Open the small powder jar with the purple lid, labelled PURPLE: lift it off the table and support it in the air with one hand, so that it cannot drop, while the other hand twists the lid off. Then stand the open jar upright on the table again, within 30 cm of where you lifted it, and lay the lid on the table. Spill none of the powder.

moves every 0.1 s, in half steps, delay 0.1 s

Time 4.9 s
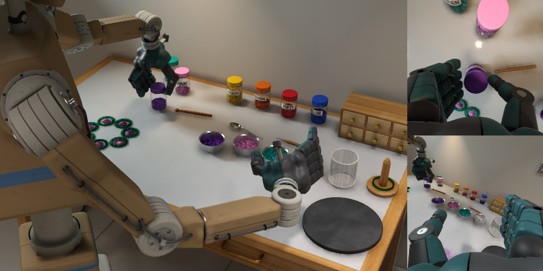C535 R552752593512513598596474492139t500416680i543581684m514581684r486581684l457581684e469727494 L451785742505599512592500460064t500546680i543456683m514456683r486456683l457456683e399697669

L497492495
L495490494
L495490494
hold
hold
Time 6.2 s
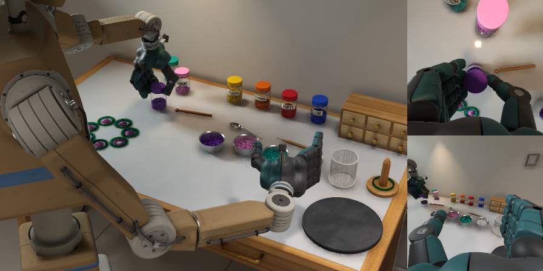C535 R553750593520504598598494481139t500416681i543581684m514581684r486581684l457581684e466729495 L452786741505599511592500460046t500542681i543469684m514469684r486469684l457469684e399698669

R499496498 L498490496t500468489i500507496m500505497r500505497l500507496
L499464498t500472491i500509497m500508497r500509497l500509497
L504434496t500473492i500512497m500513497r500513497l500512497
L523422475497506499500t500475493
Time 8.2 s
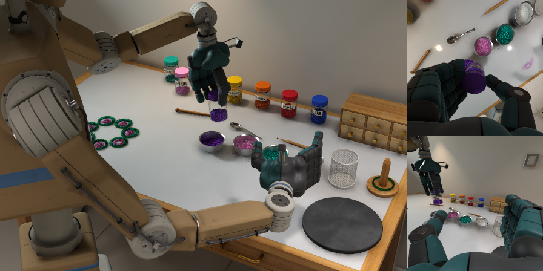C535 R553750593520504598598494481139t500416681i543581684m514581684r486581684l457581684e465729495 L505758679514598489544484412043t500536679i543467683m514467683r486467683l457467683e419707657

L548452412496528493500
L548450412499528494500
L551450414501528493500
L558454418500528491500
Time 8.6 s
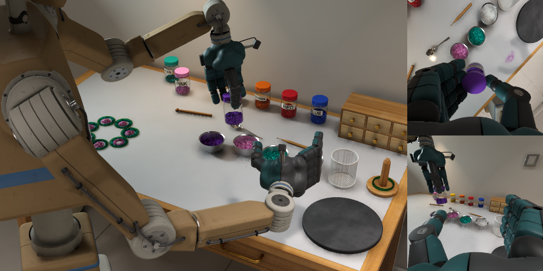C535 R553750593520504598598494481139t500416681i543581684m514581684r486581684l457581684e465729495 L516748660516598485524482405043t500536679i543467683m514467683r486467683l457467683e429709650

L563458420500530491500
L569464423501530493500
L575466425501530493500
L576472424504530494500
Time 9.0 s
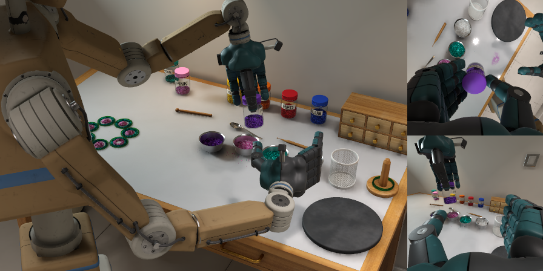C535 R553750593520504598598494481139t500416680i543581684m514581684r486581684l457581684e465729495 L530740644518597482502481402043t500536679i543467683m514467683r486467683l457467683e443708640

L575476423505532493500
L572476420506534495500
L565476419506532495500
L552478425507528496500
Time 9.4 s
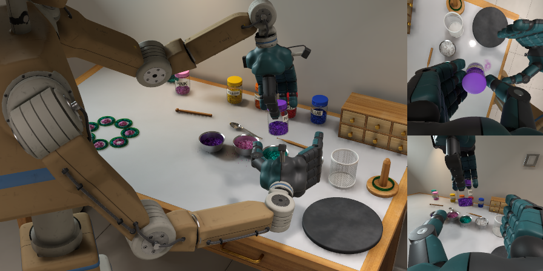C535 R553750593520504598598494481139t500416681i543581684m514581684r486581684l457581684e465729495 L549735625516597480474485405043t500536679i543467683m514467683r486467683l457467683e459700628

L535482440507522496500
L517488467505512497500
L504494489501504497500
hold
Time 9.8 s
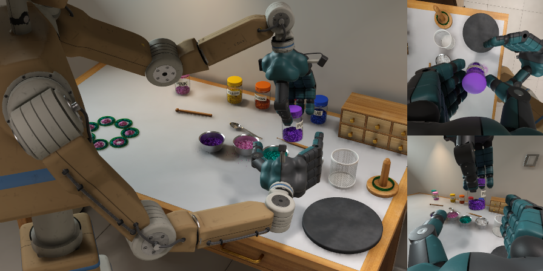C535 R553750593520504598598494481139t500416680i543581684m514581684r486581684l457581684e465729495 L556733615514597482461489409043t500536679i543467683m514467683r486467683l457467683e467694618

hold
L496496500
hold
L496496500
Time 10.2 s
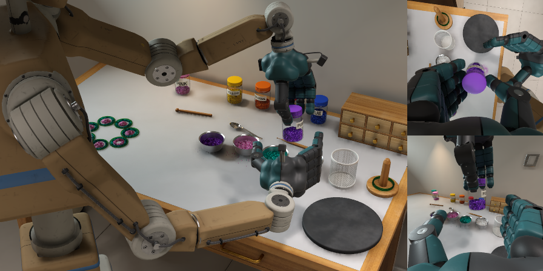C535 R553750593520504598598494481139t500416680i543581684m514581684r486581684l457581684e465729495 L556733615515597481460489409043t500536679i543467683m514467683r486467683l457467683e467694618

L496498500
hold
hold
hold
R502492513t500505500i500495500m500495500r500495500l500495500
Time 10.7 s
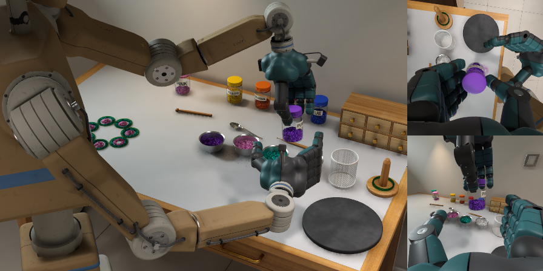C535 R553750593520504598598494481139t500416680i543581684m514581684r486581684l457581684e465729495 L556733615515597482461489409043t500536679i543467683m514467683r486467683l457467683e467695619

R507488528499498498500t500511500i500490500m500490500r500490500l500490500
R510486542t500512500i500489500m500489500r500489500l500489500
R510490547t500511500i500489500m500489500r500489500l500489500
R506492544t500511500i500489500m500489500r500489500l500489500
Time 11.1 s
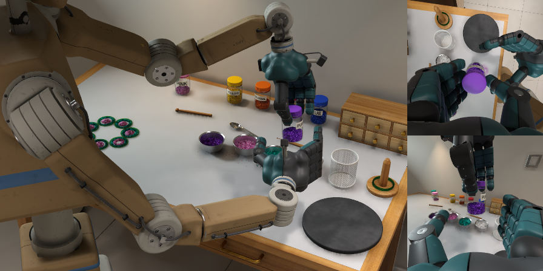C535 R554749597519504598598493482127t500422681i543574684m514574684r486574684l457574684e469727499 L556733615515597482461489409043t500536679i543467683m514467683r486467683l457467683e467695619

R504494536t500511500i500489500m500489500r500489500l500489500 L495494498
R503496528t500511500i500489500m500489500r500489500l500489500
R500496522t500511500i500489500m500489500r500489500l500489500
R496496511t500511500i500489500m500489500r500489500l500489500
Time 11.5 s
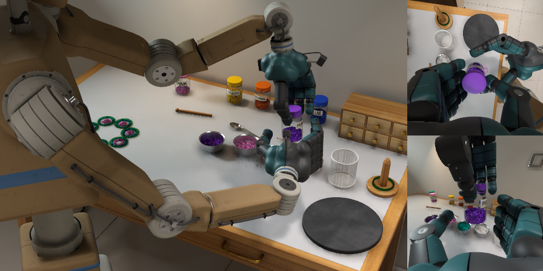C535 R557749607519503598598493482100t500434681i543560684m514560684r486560684l457560684e474722504 L556733615515597482461489409043t500536679i543467683m514467683r486467683l457467683e467695619

Rt500511500i500489500m500489500r500489500l500489500
Rt500511500i500488500m500488500r500488500l500488500
R496494496499500498500t500511500i500488500m500488500r500488500l500488500
Rt500512500i500488500m500488500r500488500l500488500
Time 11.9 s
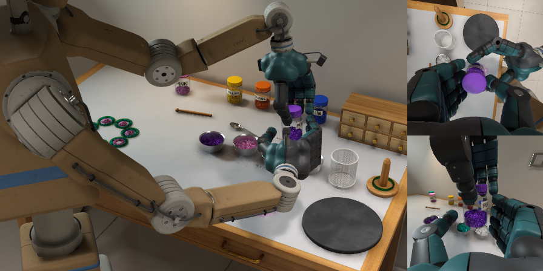C535 R557749609519504598598493482079t500444681i543549684m514549684r486549684l457549684e474721506 L555733615515597481461489409043t500536679i543467683m514467683r486467683l457467683e467695619

Rt500512500i500487500m500487500r500487500l500487500
Rt500512499i500487499m500487499r500487499l500487499
Rt500512499i500491499m500499499r500501499l500487499
R494494496500500500500t500505499i500498499m500498499r500498499l500498499
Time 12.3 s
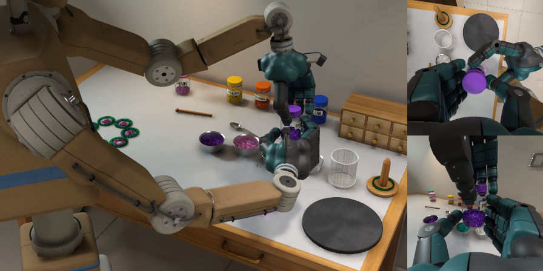C535 R557749609519504598598492481052t500456681i543534684m514534684r486534684l457534684e474721506 L555733615515597481461489409043t500536679i543467683m514467683r486467683l457467683e467695619

Rt500516496i500494498m500494498r500494498l500494498
Rt500526493i500489497m500489497r500489497l500489497
Rt500528491i500487496m500487496r500487496l500487496
Ri500486496m500486496r500486496l500486496 L499496498t500481495i500509498m500510497r500510497l500509498
Rt500527492 Lt500494499i500503499m500503499r500503499l500503499
Lt500501500i500499500m500499500r500499500l500499500
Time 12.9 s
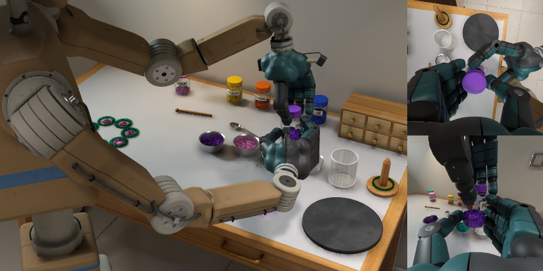C535 R557749609519504598598492481049t500459680i543534684m514534684r486534684l457534684e474721506 L555733615515597481461488409043t500536679i543467683m514467683r486467683l457467683e467695619

L497496499502500499500t500501500i500498500m500498500r500498500l500498500
Lt500501500i500498500m500498500r500498500l500498500
Lt500501500i500498500m500497500r500498500l500498500
L498496496t500505500i500494500m500493500r500494500l500494500
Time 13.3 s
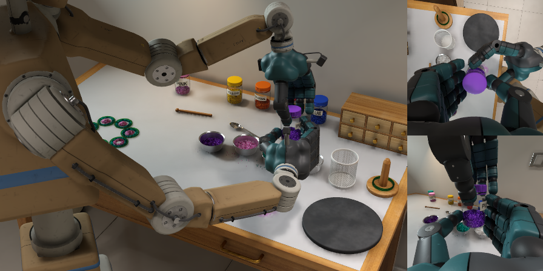C535 R557749609519504598598492481049t500459680i543534684m514534684r486534684l457534684e474721506 L555733615515597482460489409048t500539679i543465683m514465683r486465683l457465683e467695619

Lt500513500i500488500m500487500r500488500l500488500
Lt500515500m500489500
R496494497 Lt500510501
Lt500504501
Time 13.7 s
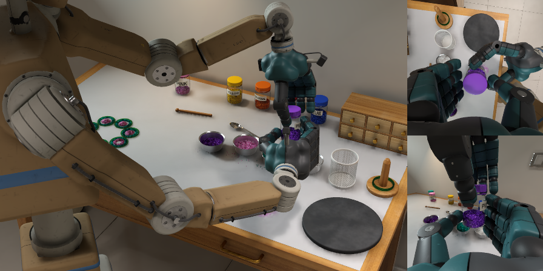C535 R557749609519504598598492481049t500458680i543534683m514534683r486534683l457533683e474721506 L556733615515597482460489409066t500547680i543456683m514456683r486456683l457456683e467695618

hold
Lt500499500
Lt500499500
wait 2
L496494497500502500500
L497488499503510501500
L500480500504518504500
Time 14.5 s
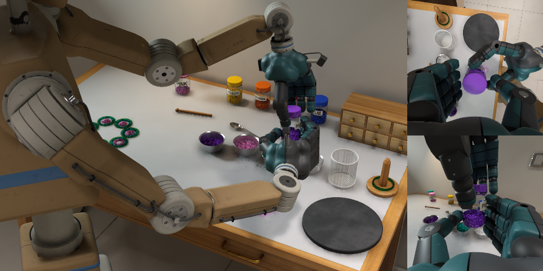C535 R557749609519504598598492481049t500458680i543534683m514534683r486534683l457533683e474721506 L556733615515597482460489409072t500551680i543453683m514453683r486453683l457453683e467695618

L500476500505522506500
L500476500507524505500
L500476500507522505500
L499476498506526504500
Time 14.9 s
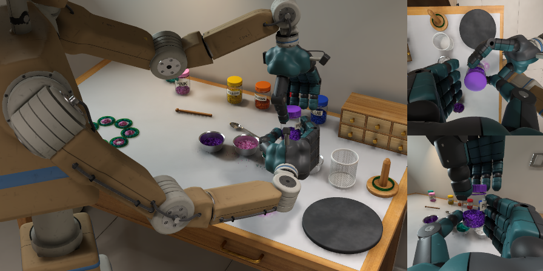C535 R557749609519504598598492481049t500458680i543534683m514534683r486534683l457533683e474721506 L556730616509598483449490415072t500551680i543453683m514453683r486453683l457453683e471688618

L497484499505546497500
L496492497506566490500
L496494497505576488500
L495496498505574488500
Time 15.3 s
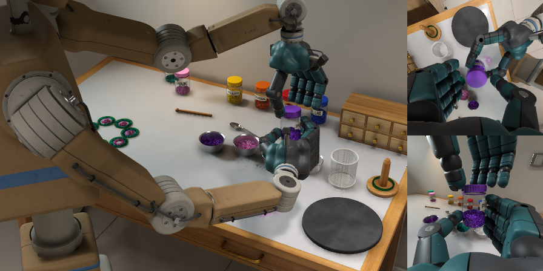C535 R557749609519504598598492481049t500458680i543534683m514534683r486534683l457533683e474721506 L557727616505599485422495438072t500551680i543453683m514453683r486453683l457453683e473684617

L495496498503546492500
hold
hold
L496496497500500500500
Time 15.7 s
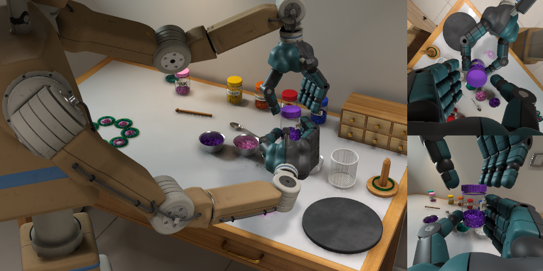C535 R557749609519504598598492481049t500458680i543534683m514534683r486534683l457533683e474721506 L556727616506599485405501469072t500551680i543453683m514453683r486453683l457453683e473684617

hold
hold
L493506495t500497500i500503500m500503500r500503500l500503500
L489514492t500492500i500508500m500508500r500508500l500508500
L490512494t500488500i500512500m500512500r500512500l500512500
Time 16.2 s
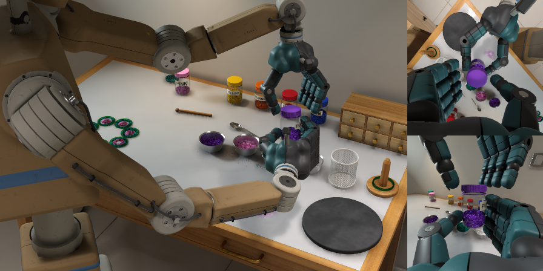C535 R557749609519504598598492481049t500458680i543534683m514534683r486534683l457533683e474721506 L556727616506599485405501469072t500551680i543453683m514453683r486453683l457453683e473685617

L494502496t500488500i500512500m500512500r500512500l500512500
Lt500488500i500512500m500512500r500512500l500512500
Lt500488500i500512500m500512500r500512500l500512500
Lt500496499i500501500m500501500r500501500l500501500
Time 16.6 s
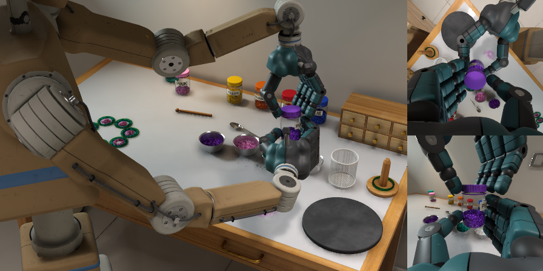C535 R557749609519504598598492481049t500458680i543534683m514534683r486534683l457533683e474721506 L555729616505599485405501469051t500541680i543465683m514465683r486465683l457465683e472687617

L496496496500498500500t500485496i500504498m500503498r500503498l500504498
L496496496499488503500t500474492i500508497m500507497r500507497l500508497
L496496497499478503500t500472491i500511497m500510497r500510497l500510497
L496496497499474503500t500472491i500512497m500513497r500513497l500512497
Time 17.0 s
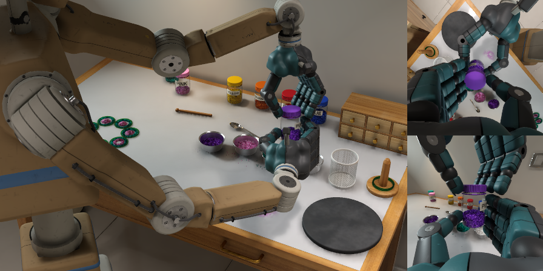C535 R557749609519504598598492481049t500458680i543533683m514533683r486533683l457533683e474721506 L555729616506599485405500468047t500539680i543467684m514467684r486467684l457467684e472686617

L496496497498474505500
L496496497498472505500
L496494497498470505500
L495494498498470505500
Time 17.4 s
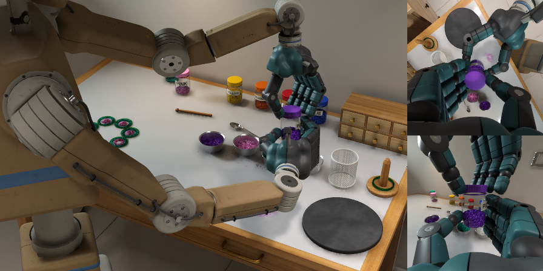C535 R557749609517505598598493483049t500459679i543534684m514534684r486534684l457534684e475720506 L556730616505599485413497450044t500538680i543467683m514467683r486467683l457468683e472687617

L497494499498468505500
L497496499498468505500
Rt500525495i500484496m500484496r500484496 L497494499498466505500
L496494497498462505500
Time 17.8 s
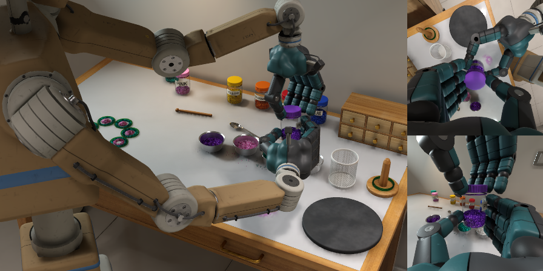C535 R557749609516505599599493485049t500460679i543535684m514535684r486535684l457535684e476720506 L555730616505599485424494435044t500538680i543468683m514468683r486468683l457468683e472686617

L495494498496456506500
L495494498497448508500
L496494497497448508500
L496494497498466505500
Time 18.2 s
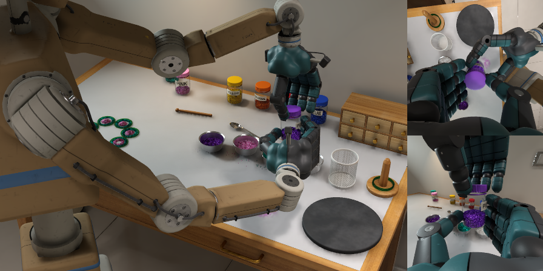C535 R557749609517505598598493484049t500459679i543534684m514534684r486534684l457534684e476720506 L555730616506599485446491416044t500537680i543468683m514468683r486467683l457468683e472687617

L496494497499486503500
hold
Rt500528493i500487497m500487497l500487497
hold
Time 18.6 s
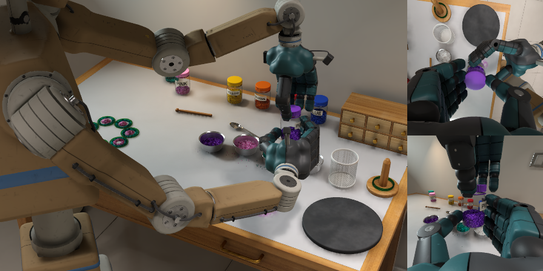C535 R557749609519504598598492482050t500458680i543533684m514533684r486533684l457533684e474721506 L555729616505599486460489409044t500537680i543468683m514467683r486467683l457468683e472686617

hold
hold
L497494495
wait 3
L496494497496456506500
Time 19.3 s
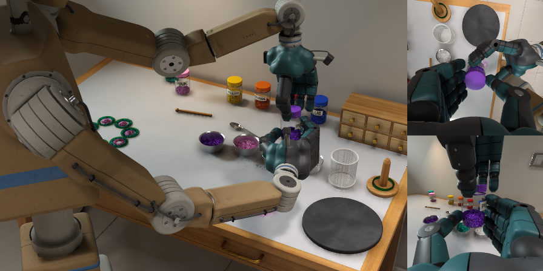C535 R557749609519504598598493481049t500458680i543533684m514533684r486533684l457533684e474721506 L556729616505599486460489409044t500537680i543468683m514467683r486467683l457468683e472686617

L496492497493412512500
L496492497494396514500
L496494497494394514500
L496494496492394515500
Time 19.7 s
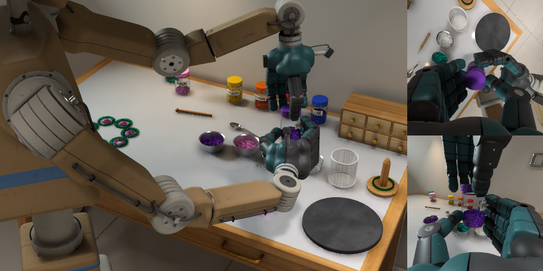C535 R557749609519504598598492482049t500458680i543533684m514533684r486533684l457533684e474721506 L555729616505599486521485403044t500537680i543468683m514467683r486467683l457468683e472686617

L496494496492396515500
L496492497494396514500
L496494497494394514500
L498494496494394514500
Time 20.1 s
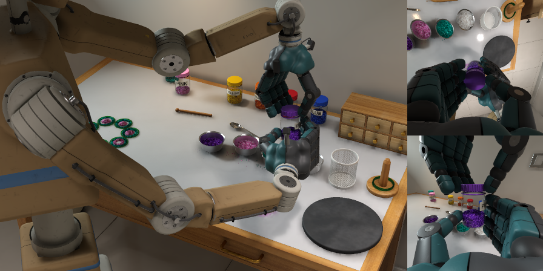C535 R557749609519504598598492482049t500458680i543533684m514533684r486533684l457533684e474721506 L555729616505599486585488448044t500537680i543468683m514467683r486467683l457468683e472686617

L498494496492396515500
L496492497493396512500
L496494497493394512500
L496494497494394514500
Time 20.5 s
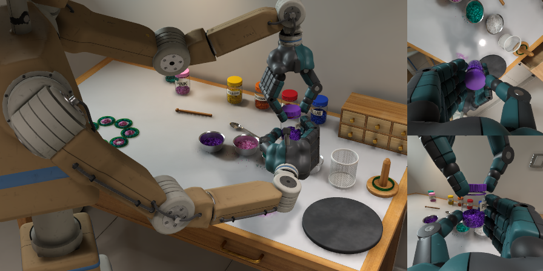C535 R557749609519504598598492482049t500458680i543533684m514533684r486533684l457533684e474721506 L555729616504599485597499524044t500537680i543468683m514467683r486467683l457468683e472686617

L497494499494394514500
L497494499495394513500
L497494499495396513500
L497494499495396513500
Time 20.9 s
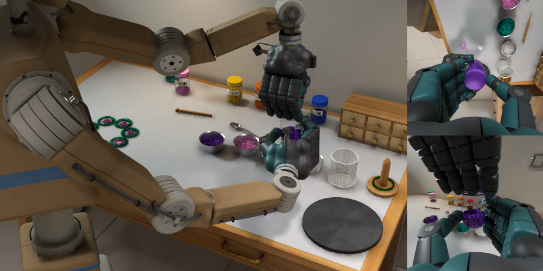C535 R557749609519503598598492482049t500458680i543533684m514533684r486533684l457533684e474721506 L555729615505599484550511586044t500537680i543468683m514467683r486467683l457468683e472686617

L497494499495394513500
L497494499496394515500
L497494499495394516500
L497494499494396514500
